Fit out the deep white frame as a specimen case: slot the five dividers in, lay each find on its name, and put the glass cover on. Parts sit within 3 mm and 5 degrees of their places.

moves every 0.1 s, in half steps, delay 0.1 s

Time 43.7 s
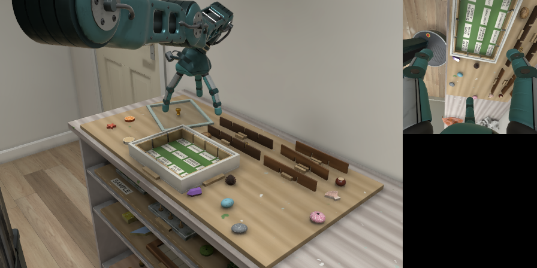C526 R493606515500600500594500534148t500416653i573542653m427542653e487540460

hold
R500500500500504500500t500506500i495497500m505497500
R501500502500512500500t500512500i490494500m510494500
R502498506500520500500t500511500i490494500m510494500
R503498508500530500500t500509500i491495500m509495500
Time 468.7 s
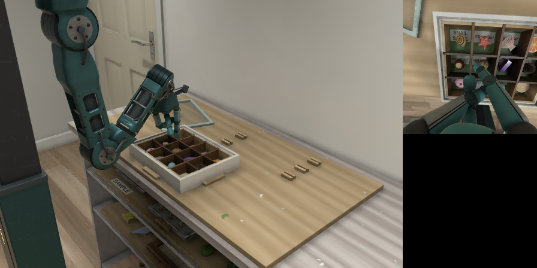C526 R472645553512598514520512403034t500540630i516509662m515491608e429631494

hold
hold
hold
R487500499493504497500
R474500498488510493500
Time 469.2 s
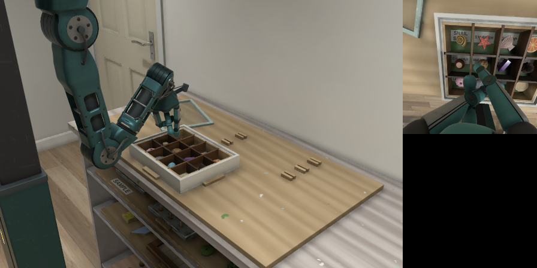C526 R472645553512598513519511402034t500540630i516509662m515491608e429631495

R460500498483516490500
R449500496479522487500
R446500495479524487500
R452500496481520489500
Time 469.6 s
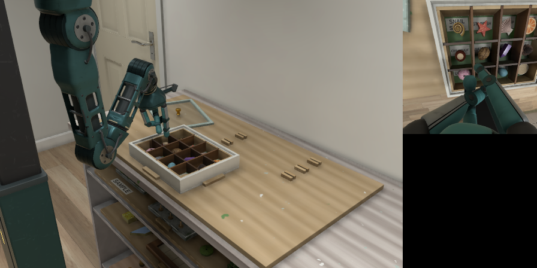C526 R463645552520598498506496400034t500540630i516509662m515491608e426631494

R467498498484514491500
R480498499491510494500
hold
hold
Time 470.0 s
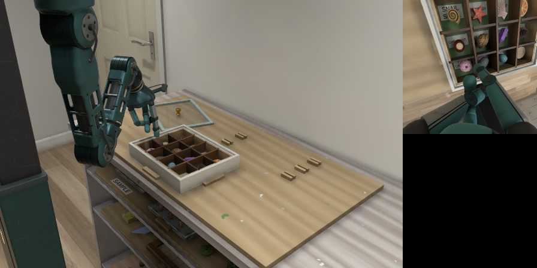C526 R456645551525596486495487401035t500540630i516509662m515491608e424631495

hold
R500500500
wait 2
R502512503497504499500
R503528505497508499500
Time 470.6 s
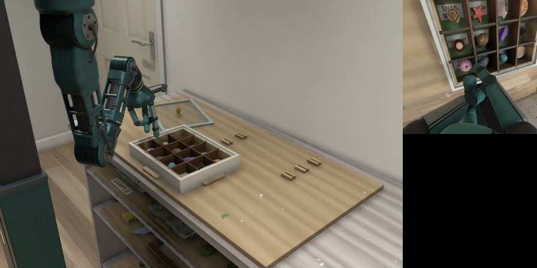C526 R456645551525596486495487401035t500540630i516509662m515491608e424631495

R502544503
R501554502
R500546500
R499532498
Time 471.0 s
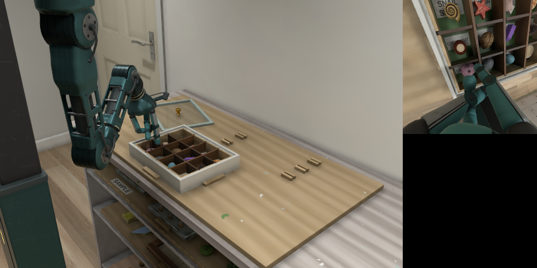C526 R457654552525595484492485401035t500540630i516509662m515491608e423632491

R500520500
R500512500
R498506501
hold
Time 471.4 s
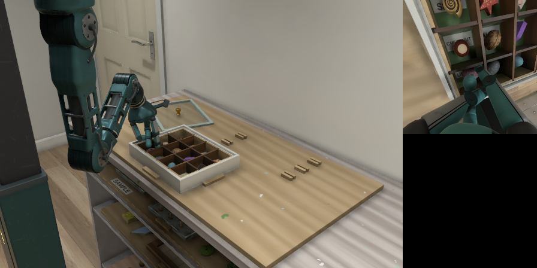C526 R457659551525596484492486401035t500540630i516509662m515491608e422632488

R496500501
R494500502
R494500502
R496500501
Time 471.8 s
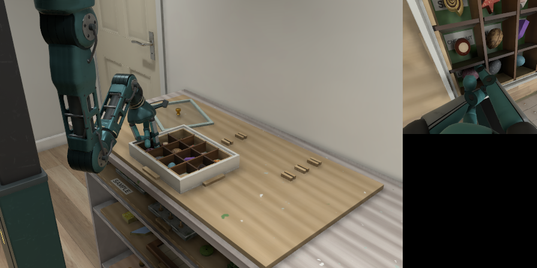C526 R456659552525596484492486401035t500540630i517510662m515491608e422632488

hold
hold
hold
hold
hold
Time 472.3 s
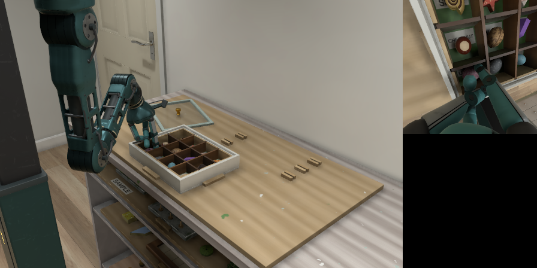C526 R455659552525596484492486401035t500540630i517510662m515491608e422632487

R500488500
R500472500
R500452500
R500440500
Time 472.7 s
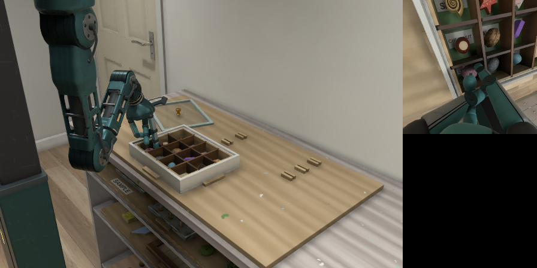C526 R455655552525596484492486401035t500540630i517510662m515491608e422632489

R498450501
R498466501
R500484500
hold
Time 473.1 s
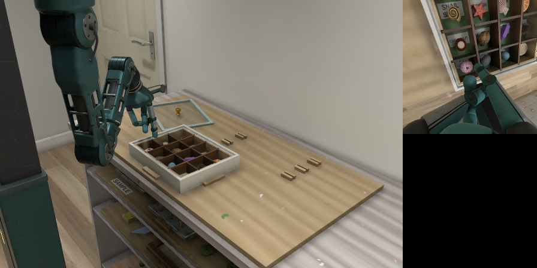C526 R455645552525596484492486401035t500540630i517510662m515491608e424631496

hold
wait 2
R510500490501506502500
R520498477501514502500
R534498460502522503500
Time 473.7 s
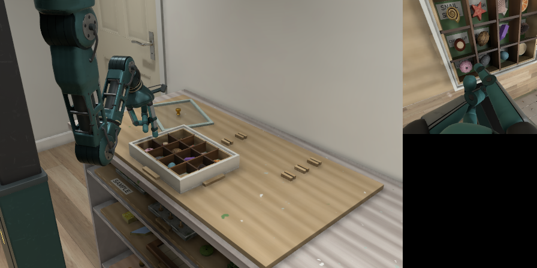C526 R456645551524596484490486401035t500540630i517510662m515491608e425631496

R543500446503528505500
R548500439502530506500
R551500439501532504500
R551500439501532504500
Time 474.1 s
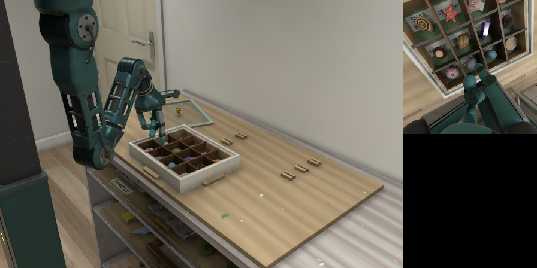C526 R464645540517597482472487405035t500540630i517510662m515491608e424632492

R551500439502532503500
R551498439502532503500
R551498439501530504500
R547500444501528504500
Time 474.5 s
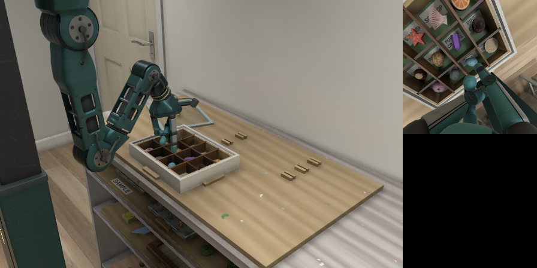C526 R475645527509598481450488414035t500540630i517510662m515491608e425632491

R538500453502524503500
R526500468501518502500
R515500480498512501500
R508500490
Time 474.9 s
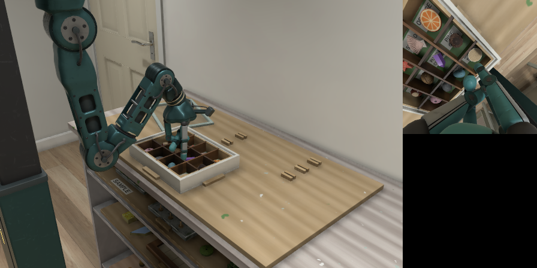C526 R483645516502598481435487425035t500540630i517510662m515491608e428631492

hold
hold
hold
hold
R496512505500502500500
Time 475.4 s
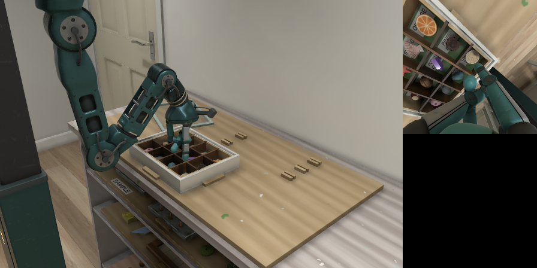C526 R484645515501598480434486426035t500540630i517510662m515491608e429631492

R491528508500504500500
R493546504
R497554499
R499546498
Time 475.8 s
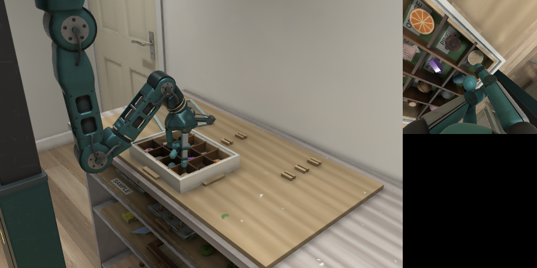C526 R483652516501598480432486428035t500540630i517510662m515491608e424632490

R500532500
R501520502
R498512501
R498506501
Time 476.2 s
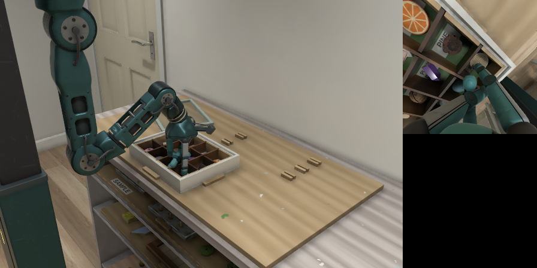C526 R483659516501598480432486428035t500540630i517510662m515491608e420632488

R499502503
R498500504
R496500505
R496500505
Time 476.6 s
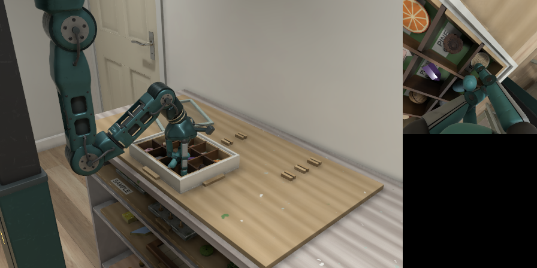C526 R483659517501598480432486428035t500540630i517510662m515491608e419632487

R494500506
R493500504
R495500503
R498500504
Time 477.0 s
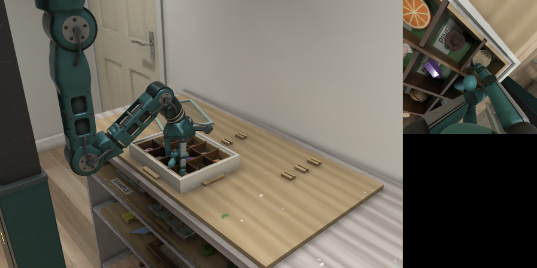C526 R482659518501598480432486428035t500540630i517510662m515491608e419632487

hold
R498502501
hold
hold
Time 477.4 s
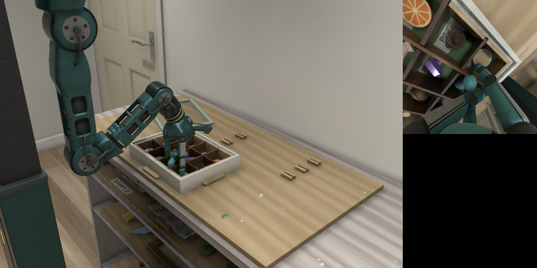C526 R481659518501598480432486428035t500540630i517510662m515491608e419631487

hold
R500500500
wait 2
R500488500
R500472500
R500452500
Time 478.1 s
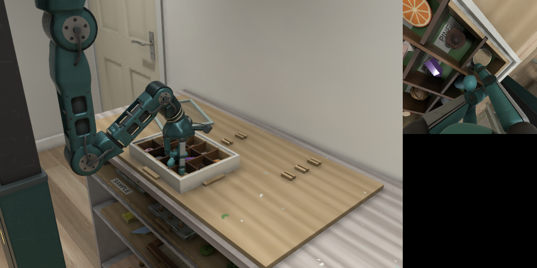C526 R481658518501598480432486428035t500540630i517510662m515491608e419632487

R500438500
R500446500
R500466500
R500484500
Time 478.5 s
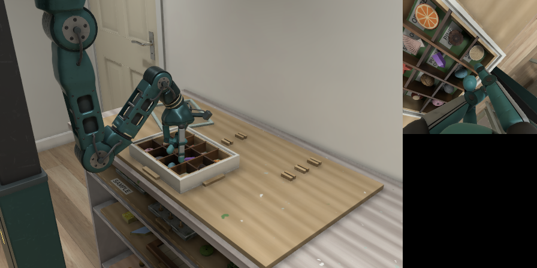C526 R481647518501598481432487428035t500540630i517510662m515491608e426631491

hold
hold
hold
hold
R514506488500502500500
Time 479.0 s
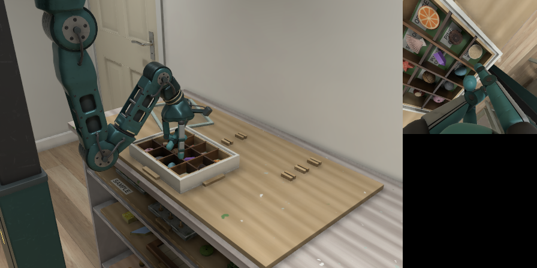C526 R481645518501598480432486428035t500540630i517510662m515491608e428631492

R523514477500504500500
R518538480
R510562490
R503556498
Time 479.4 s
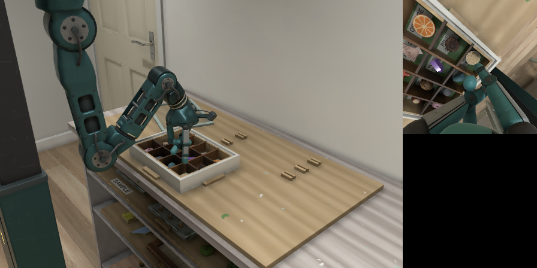C526 R484649515500598480431486429035t500540630i517510662m515491608e426631491

R500538500
R500524500
R500514500
R498506501
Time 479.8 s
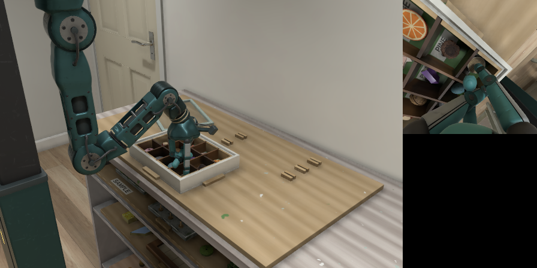C526 R485658515501598480431486429035t500540630i517510662m515491608e421632488

R497502502
R495502503
R493502504
R493502504
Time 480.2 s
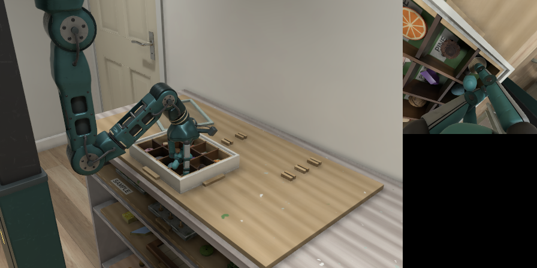C526 R485659515501598480431486429035t500540630i517510662m515491608e420632488

R493502504
R493502504
R495502503
hold
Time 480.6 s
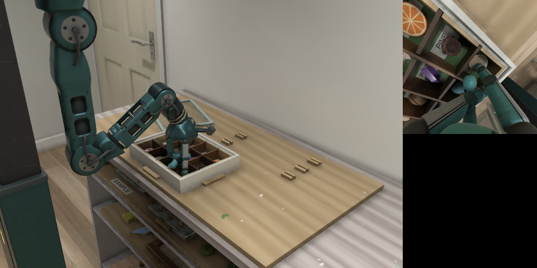C526 R483659516501598480431486429036t500540630i518510662m515491608e419632487

R498502501
hold
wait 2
R498488501
R498474501
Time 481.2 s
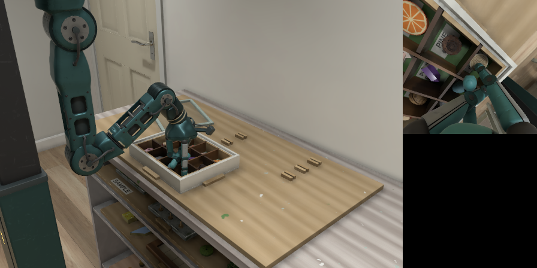C526 R483659516501598480431486429036t500540630i518510662m515491608e419632487

R501452502
R500436500
R500444500
R500466500
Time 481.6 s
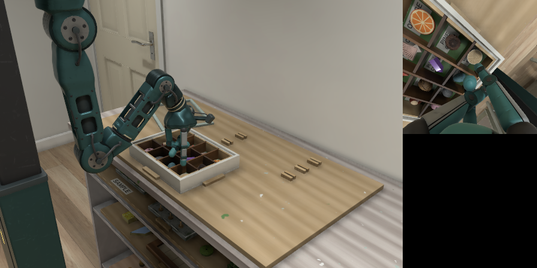C526 R483648516501598481431487429035t500540630i517510662m515491608e425632490

R500484500
hold
hold
hold
hold
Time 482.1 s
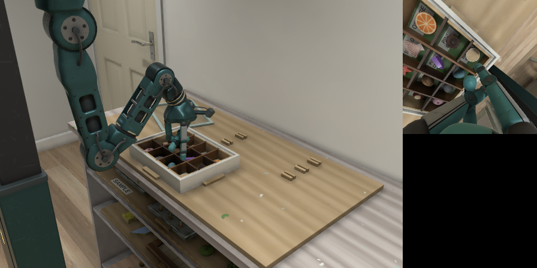C526 R483645516501598480431486429035t500540630i517510662m515491608e428631492

R507512493500502500500
R514526488500504500500
R509544492500504500500
R502556496
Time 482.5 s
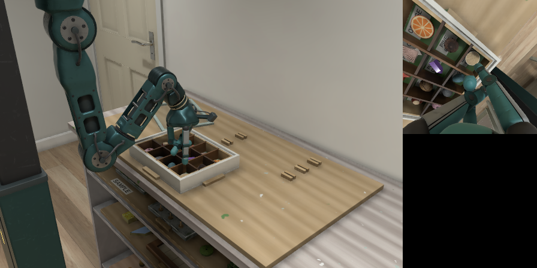C526 R485649515500598480430486430035t500540630i517510662m515491608e427631491

R500548500
R500532500
R500520500
R500512500
